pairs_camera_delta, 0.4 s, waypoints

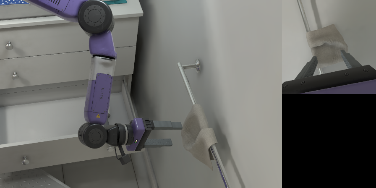R 100 127 1349, 93 3 37, -30 65 70, 78. Camera 2180, 9 -64 -76

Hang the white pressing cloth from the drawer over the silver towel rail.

position x=-64 y=-1 z=-25 rotation rx=-1.7 ry=-6.3 rz=+5.1 grip=+32
